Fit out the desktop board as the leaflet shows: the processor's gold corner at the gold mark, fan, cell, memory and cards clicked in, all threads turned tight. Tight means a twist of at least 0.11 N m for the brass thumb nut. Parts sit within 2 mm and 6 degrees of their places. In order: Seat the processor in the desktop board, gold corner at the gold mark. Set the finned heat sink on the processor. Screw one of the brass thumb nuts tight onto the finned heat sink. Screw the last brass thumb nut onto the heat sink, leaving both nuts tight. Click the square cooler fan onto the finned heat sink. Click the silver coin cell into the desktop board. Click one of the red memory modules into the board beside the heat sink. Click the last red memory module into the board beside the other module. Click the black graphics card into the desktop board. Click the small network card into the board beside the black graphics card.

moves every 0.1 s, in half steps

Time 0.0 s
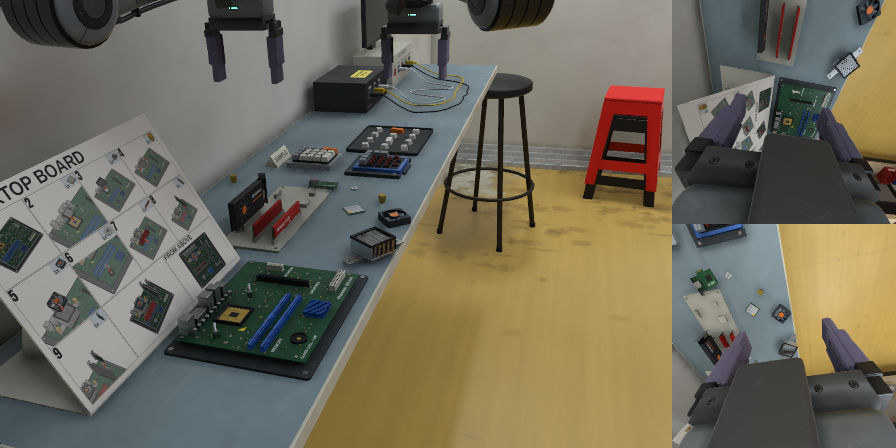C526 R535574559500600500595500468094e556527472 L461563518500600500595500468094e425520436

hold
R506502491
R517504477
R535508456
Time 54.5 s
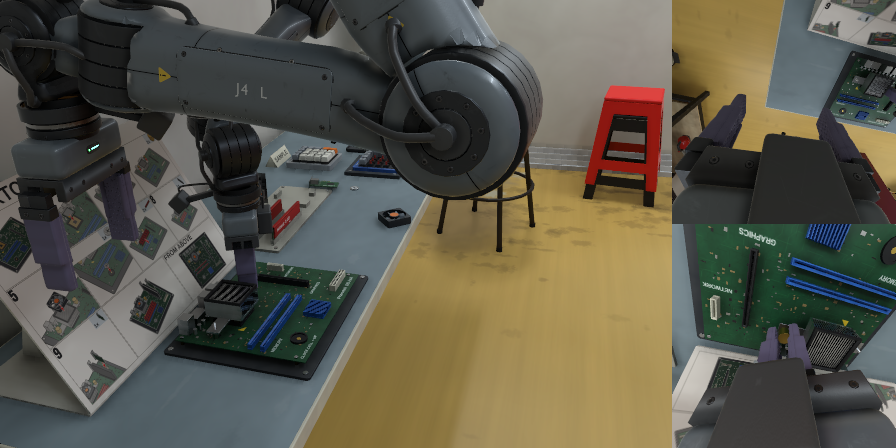C526 R460631468500600500503500400015e490536536 L438577390500600500527500596094e521535358

R500498498500610500500
R500498498500610500500
R500498498500608500500
R500498498500608500500
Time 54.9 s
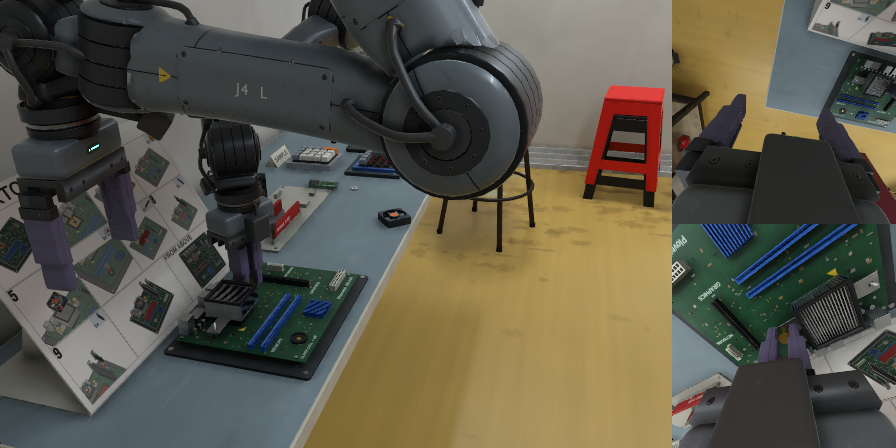C526 R460631468500600500428500430015e503540532 L438577390500600500527500596094e521535358

R500498498500610500500
R500498498500610500500
R500498498500610500500
R500498498500610500500
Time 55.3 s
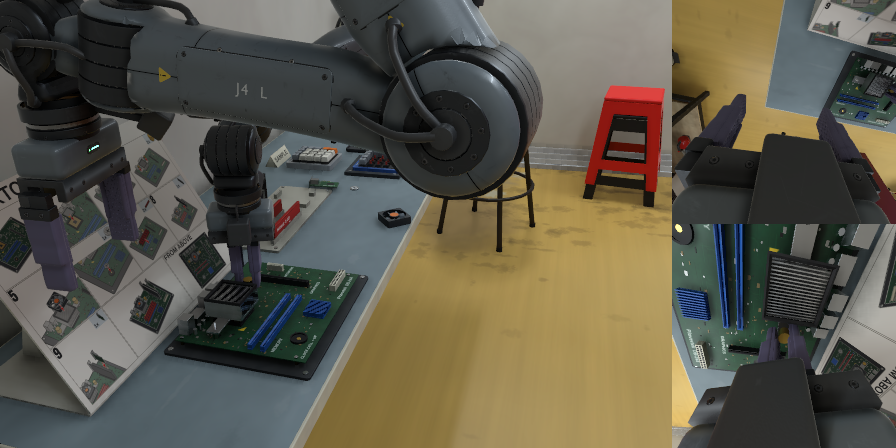C526 R460631468500600500400500506015e517544526 L438577390500600500527500596094e521535358

R500498498498610500500
R500498498498608500500
R500498498500608500500
R500498498500610500500
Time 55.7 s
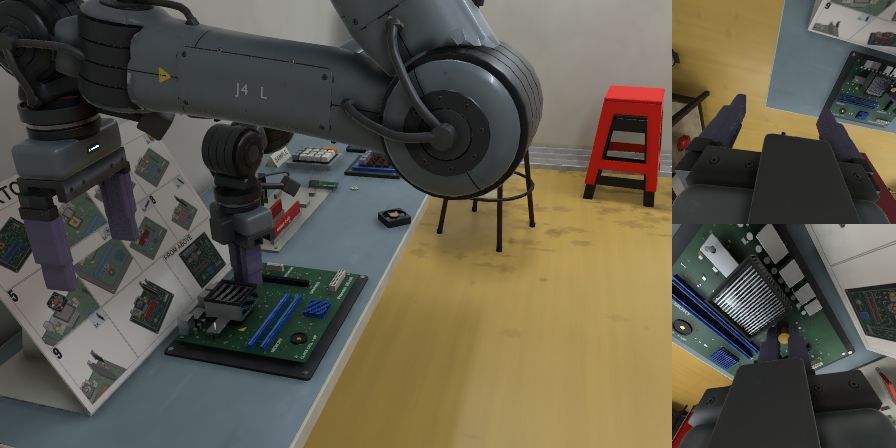C526 R460631468500600500437500578015e528545518 L438577390500600500527500596094e521535358

R500498498500610500500
R500500498498610500500
R500500500498610500500
R500500500500610500500
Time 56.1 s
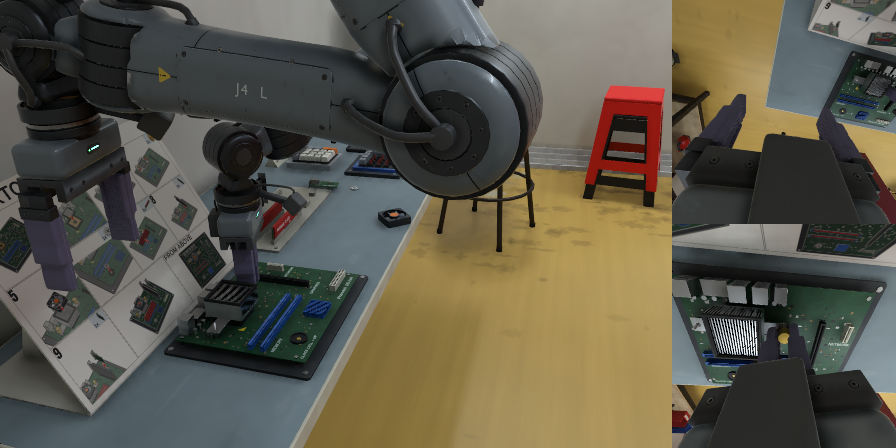C526 R461631468500600500516500599015e535545509 L438577390500600500527500596094e521535358

R500498500500610500500
R500500500500608500500
R500500500500608500500
R500500500500610500500
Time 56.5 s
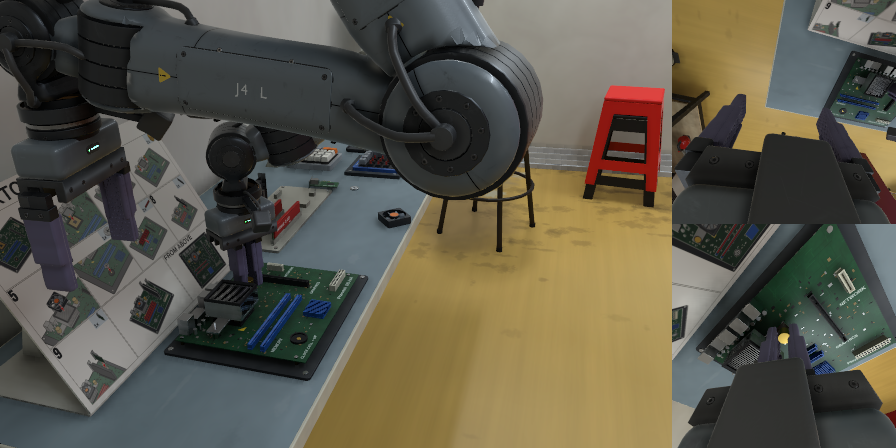C526 R460631468500600500583500555015e539545499 L438577390500600500527500596094e521535358

R500498500500610500500
R500498500500608500500
R500498500498600500510
R500498500498562500506
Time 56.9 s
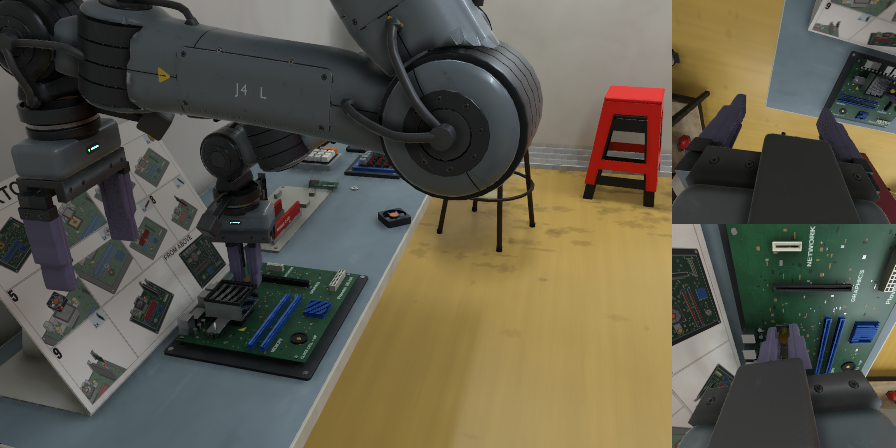C526 R460631468500600500597500477015e539544484 L438577390500600500527500596094e521535358

R502498500500522500500
hold
hold
R498500498
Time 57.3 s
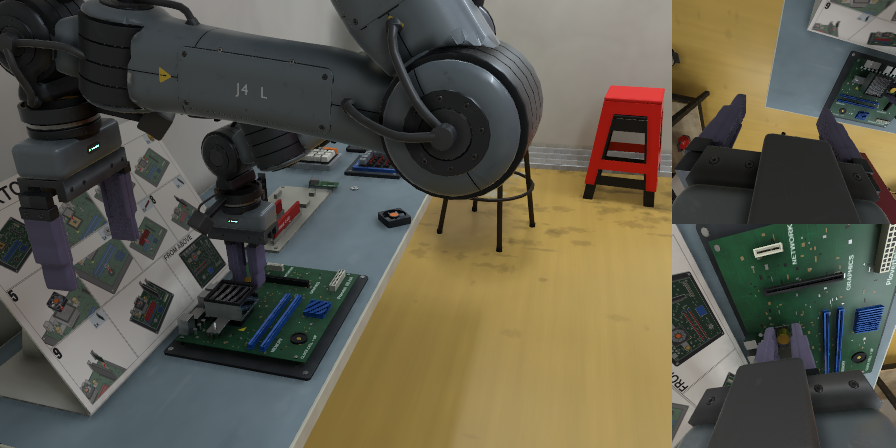C526 R461631469500600500594500467021e539543482 L438577390500600500527500596094e521535358

hold
hold
hold
R500500500500452500500
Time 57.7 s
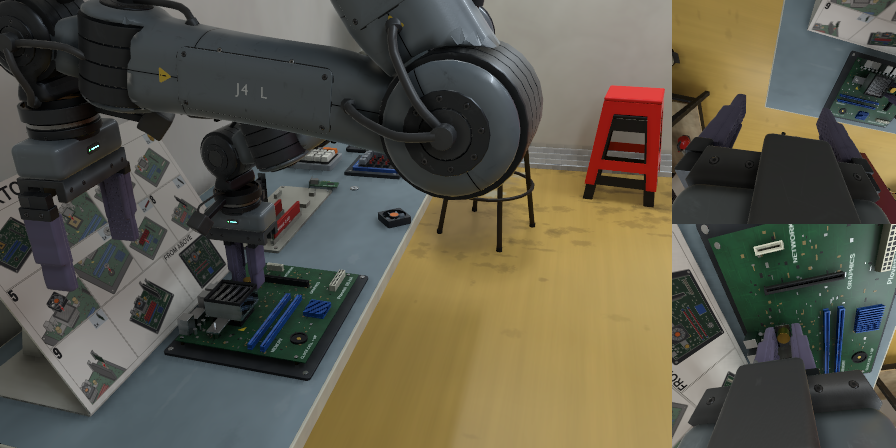C526 R461631468500600500596500472021e539544482 L438577390500600500527500596094e521535358

R498500500500406500500
R499500504500392500500
R500500502500392500500
R500500500498390500500
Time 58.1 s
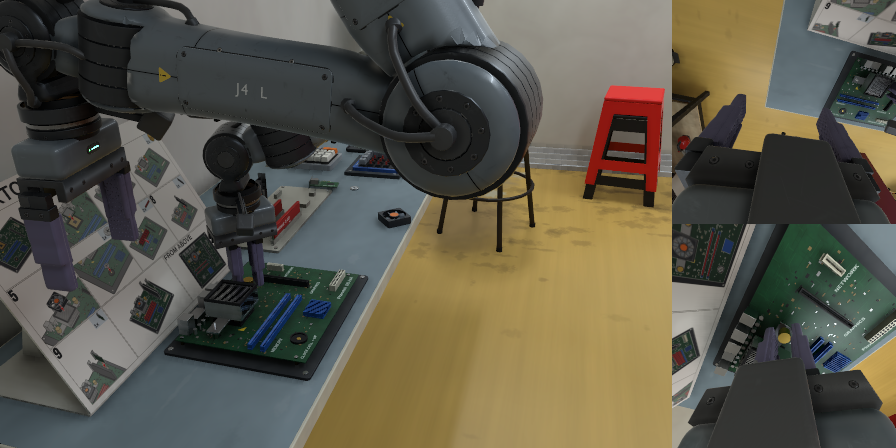C526 R461631468500600501586499551021e539545496 L438577390500600500527500596094e521535358

R500500500498390500500e494500556
R500498500498392500500
R500498500500392500500
R500500498500392500500
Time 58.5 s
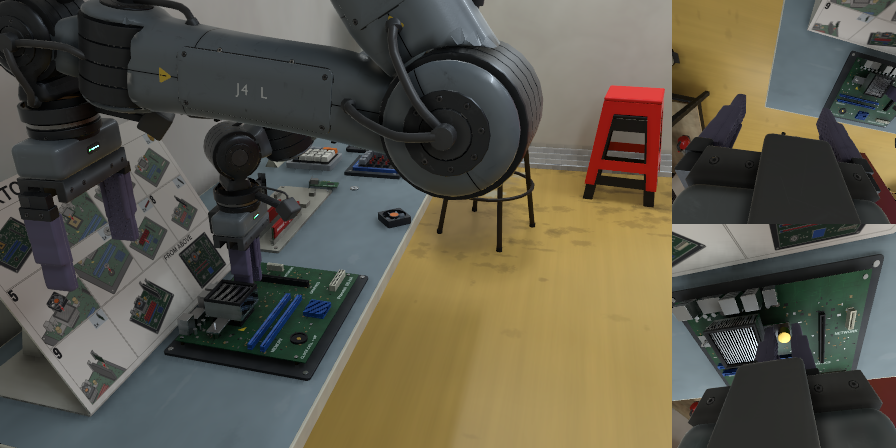C526 R461631468500600501519499598021e536545508 L438577390500600500527500596094e521535358

R500502500498392500500
R498500500498392500500
R500500500500392500500
R500500500500392500500
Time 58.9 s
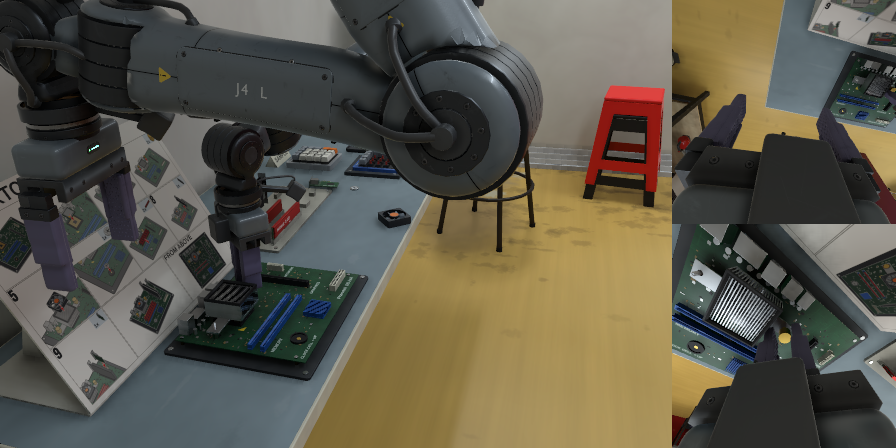C526 R461631468499600501440499580021e530545516 L438577390500600500527500596094e521535358

R500500500498392498500
R500500498498392498500
R498500498500392500500
R500500502500394500500
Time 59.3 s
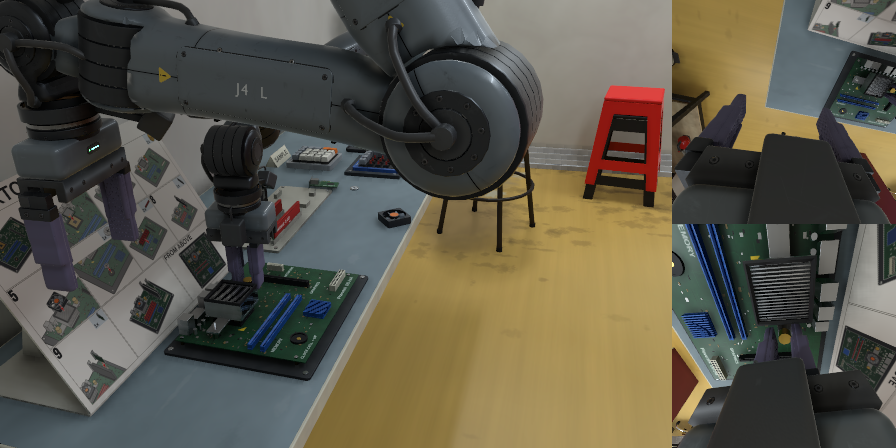C526 R460631468499600500400499510021e521544523 L438577390500600500527500596094e521535358

R500500502500392500500
R500500498500392500500
R500500498500392498500
R500500500500392498500
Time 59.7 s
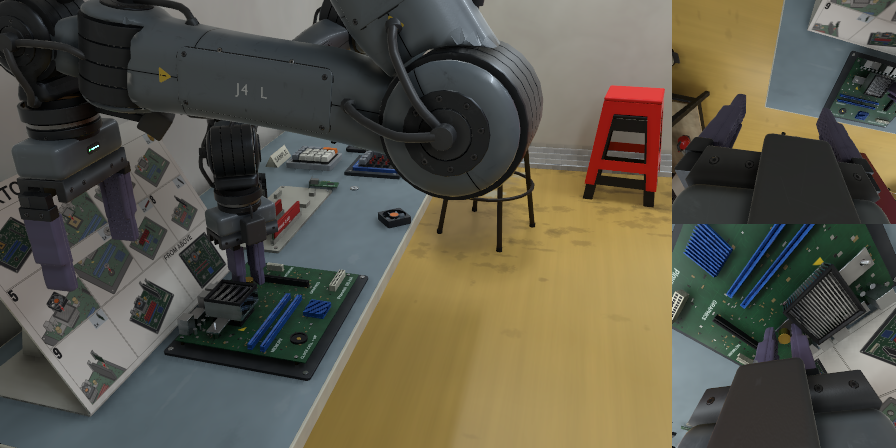C526 R461631468500600501426500433021e506541531 L438577390500600500527500596094e521535358

R500500500498392500500
R500500500498392500500
R500500500500392498500
R500500500500392498500
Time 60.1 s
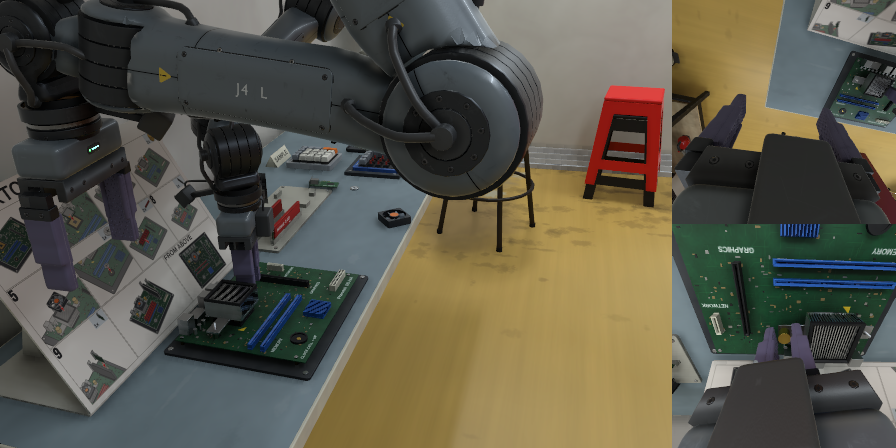C526 R461631468500600500499500400021e492536536 L438577390500600500527500596094e521535358

R500500500500392500500
R500500500500392500500
R500500498500398500500
R498500498498438500500
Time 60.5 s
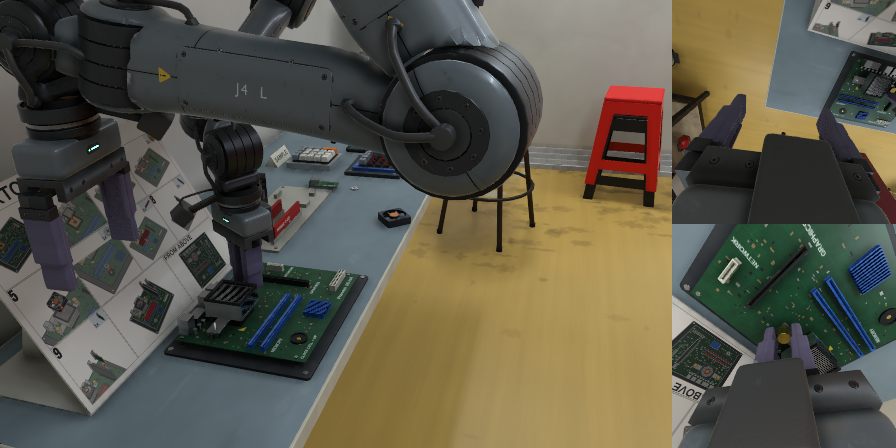C526 R460631468500600500569501427021e478531537 L438577390500600500527500596094e521535358

R500500500498480498500
hold
R500498500500500500479
hold
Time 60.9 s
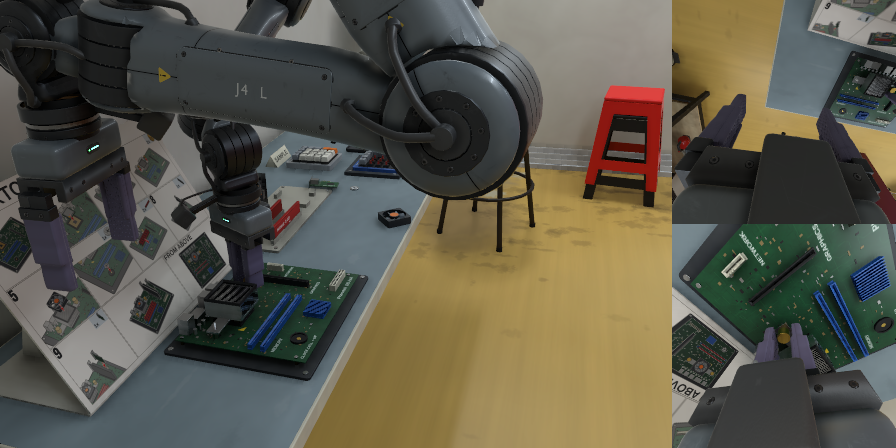C526 R461631468500600500571499430021e477530537 L438577390500600500527500596094e521535358

hold
hold
hold
hold
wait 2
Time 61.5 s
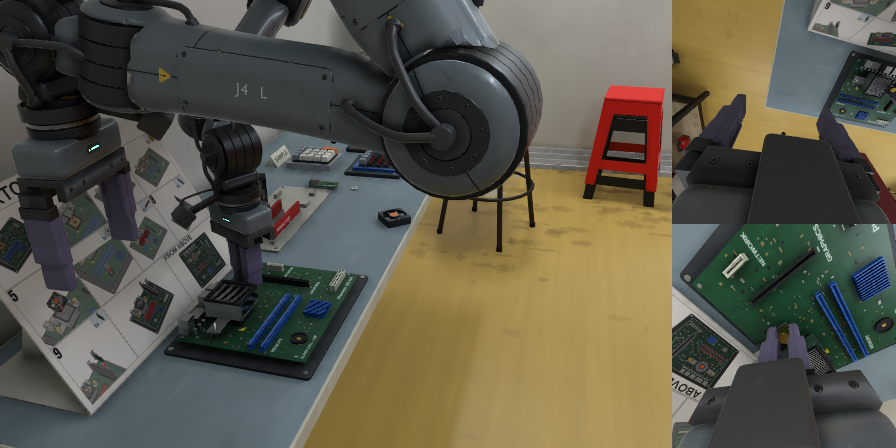C526 R461631468500600500571500430014e477530537 L438577390500600500527500596094e521535358

R500500498500546500500
R500500498500594500500
R500500498500610500500
R500500498500610500500e565528492
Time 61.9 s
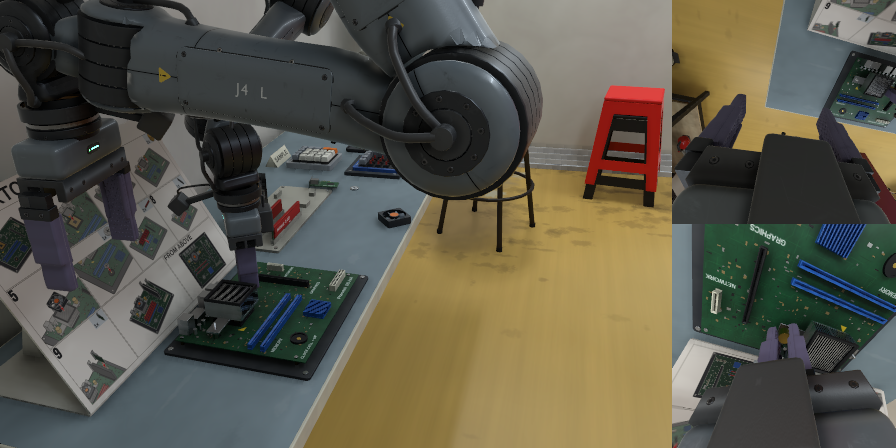C526 R461631468500600500514500401014e485534537 L438577390500600500527500596094e521535358

R500500498500610500500
R500500498500610500500
R500500500500610500500
R500500500500610500500
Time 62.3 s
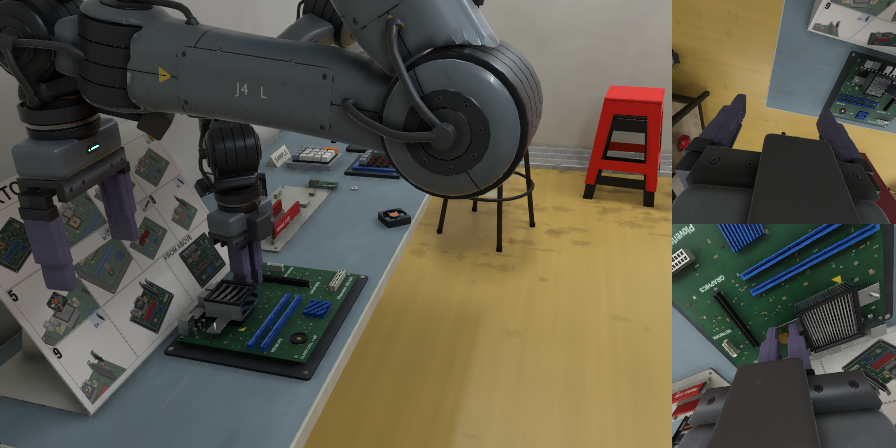C526 R461631468500600500444500417014e499539534 L438577390500600500527500596094e521535358

R500500500500610500500
R500500500500608500500
R500500500500608500500e572518462
R500500500500610500500
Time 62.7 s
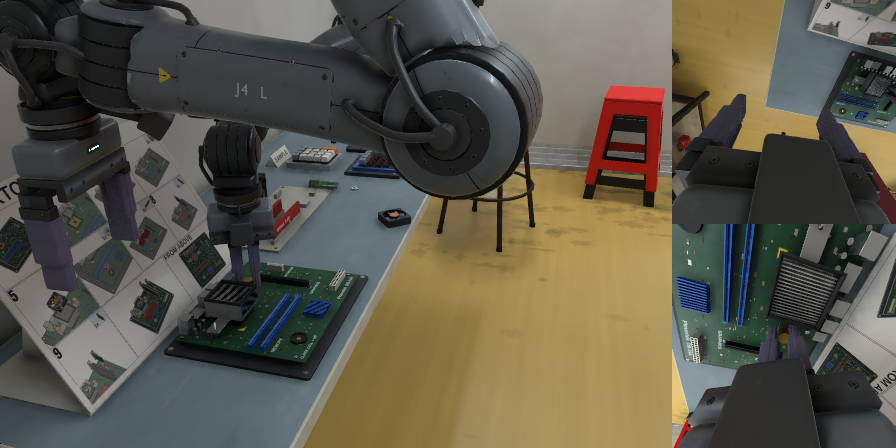C526 R460631468500600500400500496014e514543527 L438577390500600500527500596094e521535358

R500500500500610500500
R500500500500610500500
R500500500500608500500
R500500500500608500500
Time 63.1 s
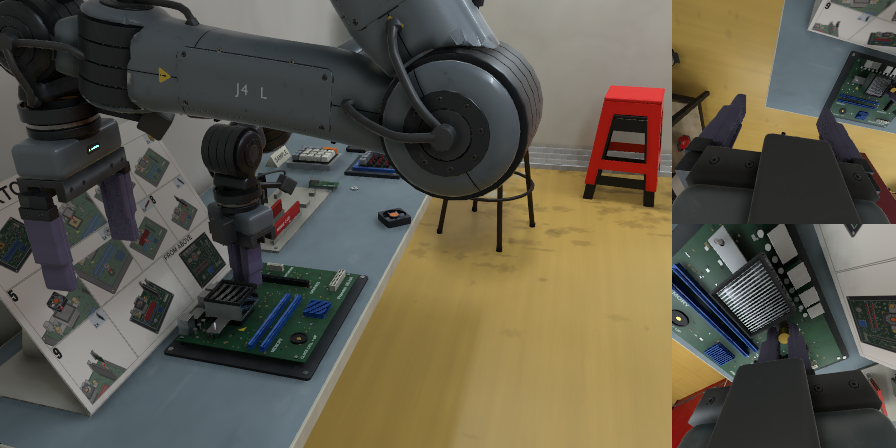C526 R460631468500600500422500563014e526545519 L438577390500600500527500596094e521535358

R500500500500610500500
R502500500500610500500
R502500500500610500500
R502500500500608500500
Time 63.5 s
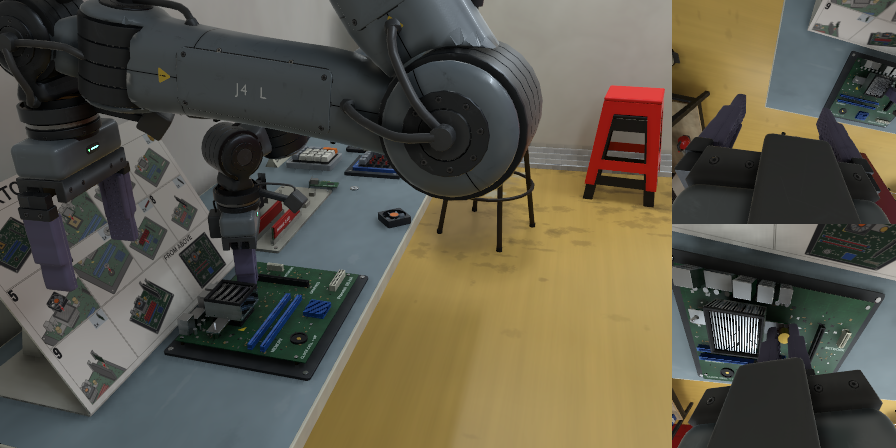C526 R460631468500600501505500600014e534545511 L438577390500600500527500596094e521535358

R502500498498608500500
R502500498498610500500
R500500498500610500500
R500500498500610500500
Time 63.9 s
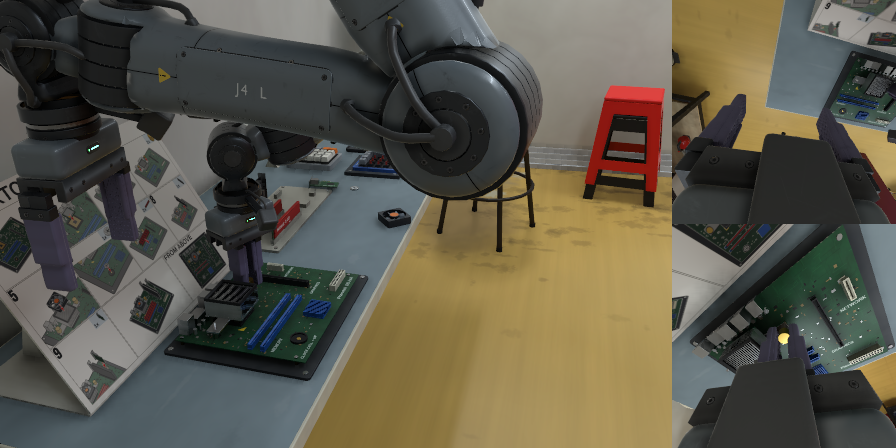C526 R460631468500600501577500563014e538545502 L438577390500600500527500596094e521535358

R500500498498610500500
R500500498498608500500
R500500498500608500500e502494435
R500500498500602500500
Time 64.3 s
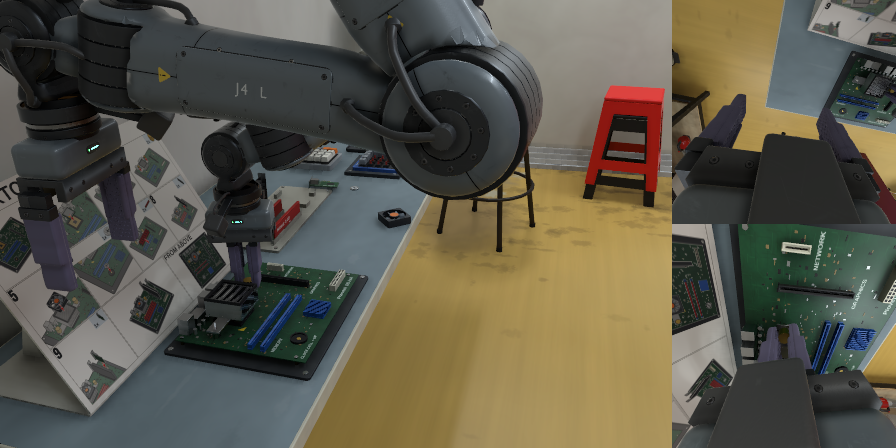C526 R460631468500600500600500496014e539544488 L438577390500600500527500596094e521535358

R500500498500564500500
R500500498500522500500
hold
hold
R500500498500498500510
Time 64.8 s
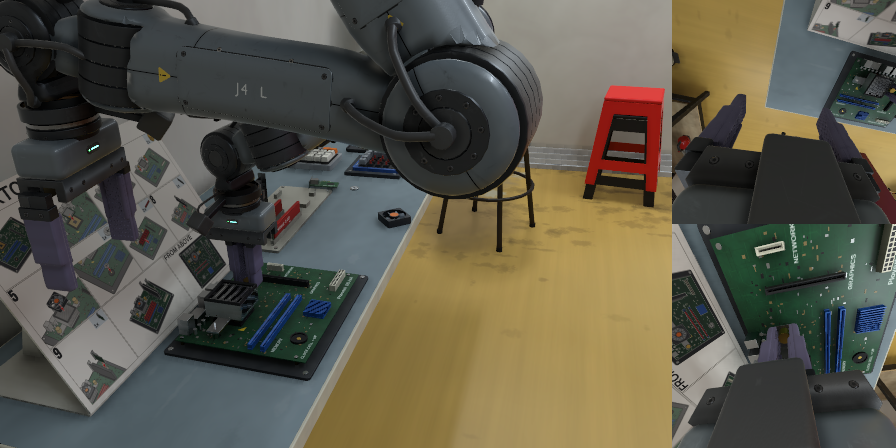C526 R460631468500600500595500468014e539544482 L438577390500600500527500596094e521535358

R500500498500500500508
hold
hold
R500496502
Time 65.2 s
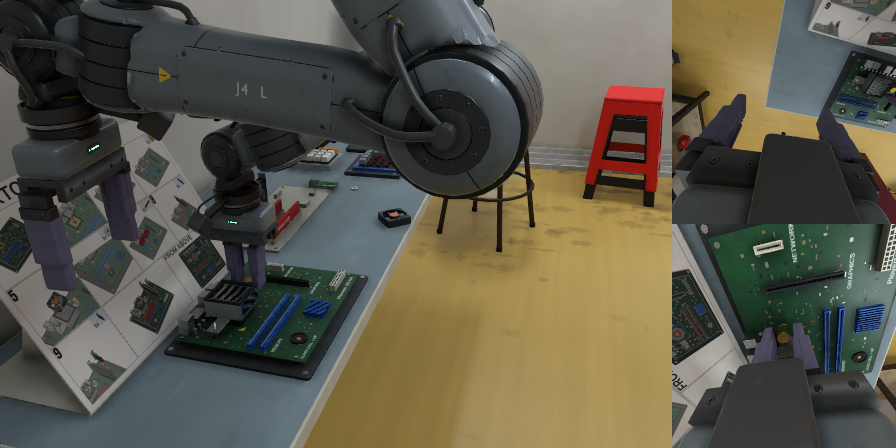C526 R461631468500600500595500468023e539544482 L438577390500600500527500596094e521535358

R497472504
R496446509
R492438533
R489444557500496500506
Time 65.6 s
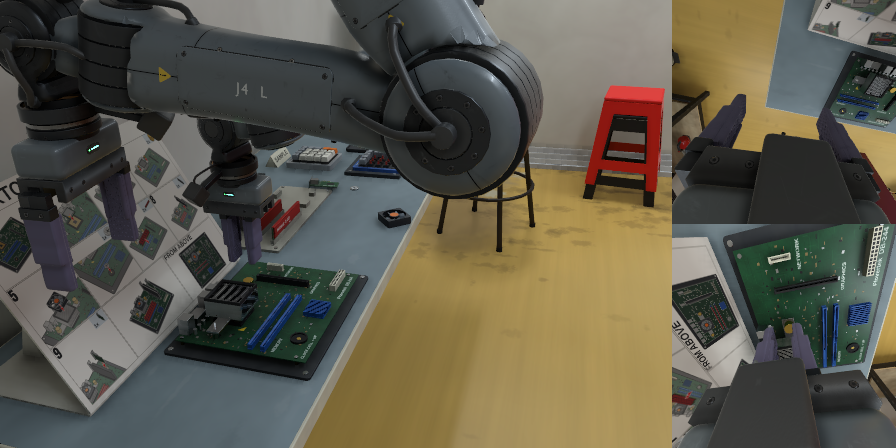C526 R460621471500600500595500468022e539545491 L438577390500600500527500596094e522535358

R485460583504478499500
R481476602509460498500
R477488614511452498500
R477494616511450498500
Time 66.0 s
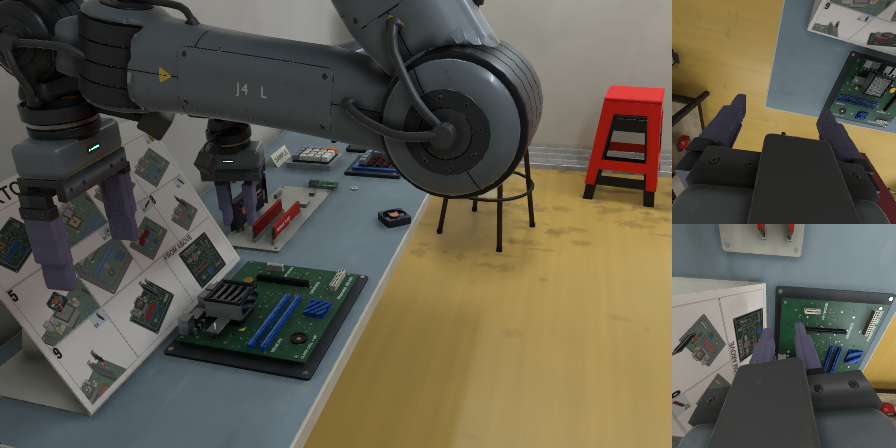C526 R455615496500600507600500498028e539545503 L438577390500600500527500596094e522535358

R476498618512452500500
R476500618512454502500
R477502616510458502500
R476502618508464503500
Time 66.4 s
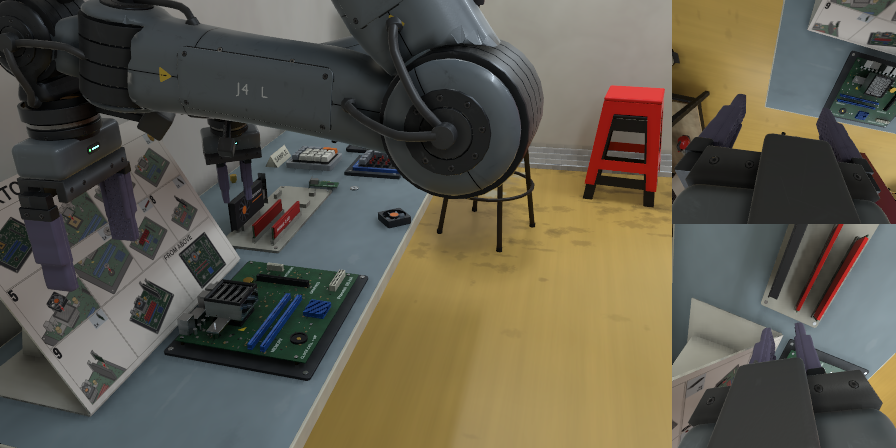C526 R450615522496599513595500531028e539545500 L438577390500600500527500596094e522535358

R476502618508470503500
R481506616508472503500
R480508618508468503500
R483508617508464503500
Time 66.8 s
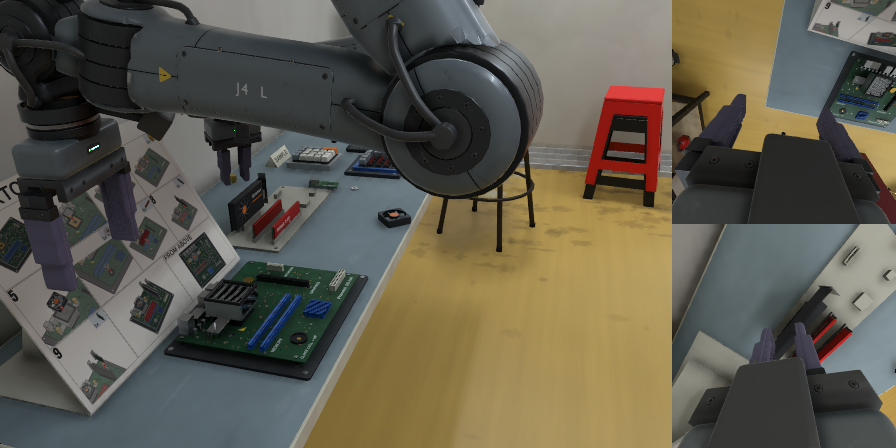C526 R445617547490598516585500553028e530547494 L438577390500600500527500596094e522535358

R482508619509460506500e446510515
R483510617509456508500e446508531
R481510616507452507500
R479508614506452509500
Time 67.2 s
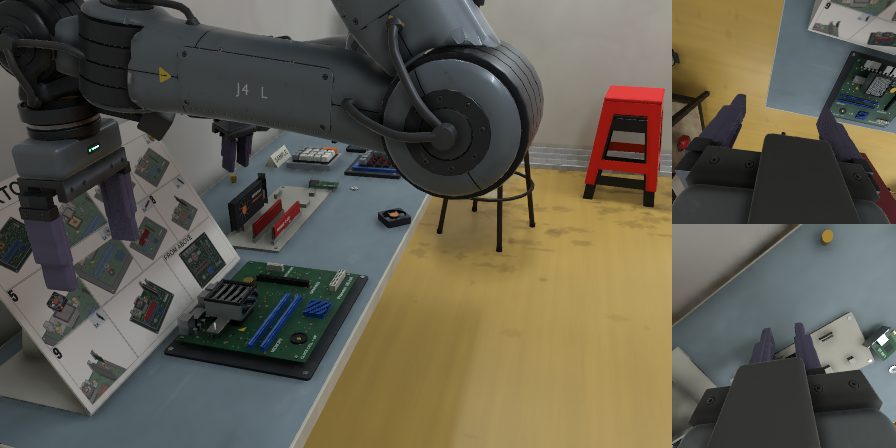C526 R441619573479596516562500579028e517549500 L438577390500600500527500596094e522535358

R479508614506452511500
R484512611506452509500
R485520601505462507500
R486528587503476505500
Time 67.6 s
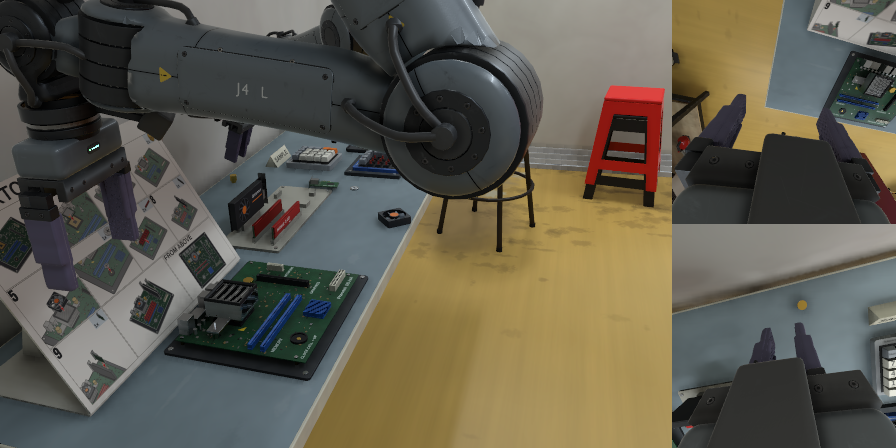C526 R437623597468594511534500594028e506545521 L438577390500600500527500596094e522535358

R489540559
R495546536500498502500
R502532513
R504512503
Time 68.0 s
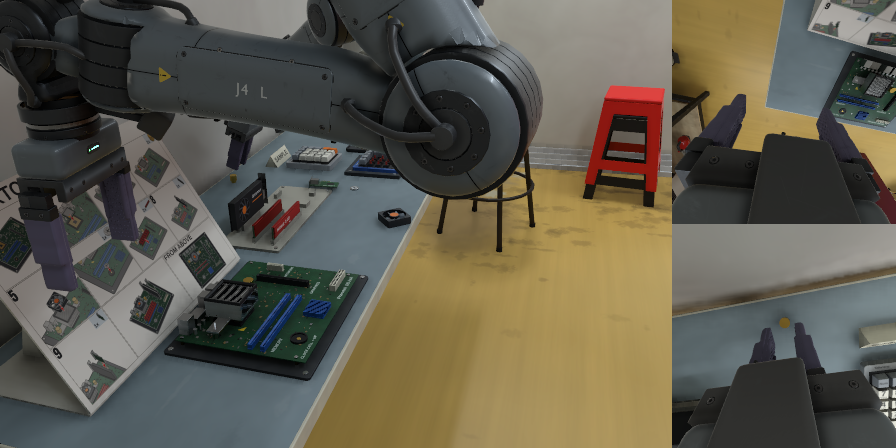C526 R436630604466594510532501595028e501540533 L438577390500600500527500596094e522535358

hold
R500500500
hold
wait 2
R494518501
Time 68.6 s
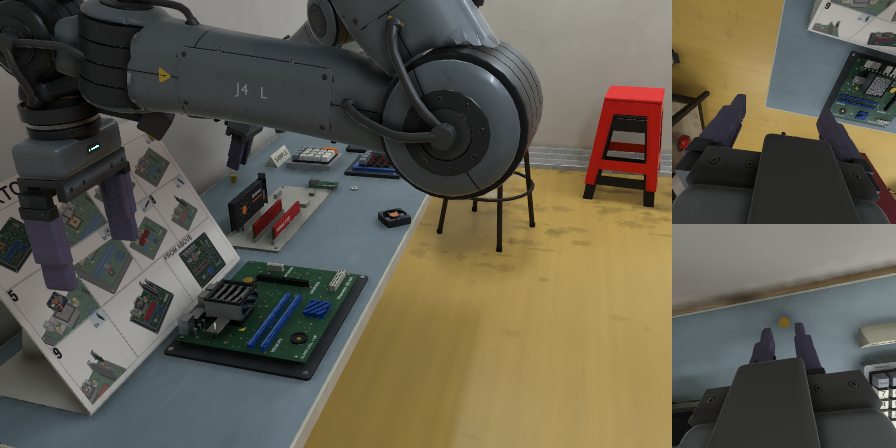C526 R436630604467594511532501595028e501540533 L438577390500600500527500596094e521535358

R489534502500500498500
R489534504
R491530504
R493520503
